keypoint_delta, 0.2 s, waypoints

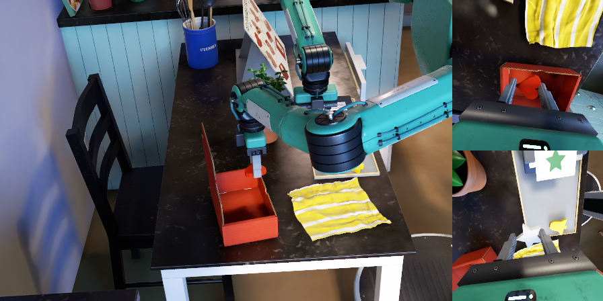R 174 918 1448, 0 100 2, 100 0 2, 50. L 2 922 1286, 1 100 0, 10 0 -99, 48. Base. Camera 1043, -4 56 83, 100 8 0

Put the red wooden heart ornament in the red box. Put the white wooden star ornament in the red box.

R459500477509500497489500501 L460505468500500511494500490 B500500500
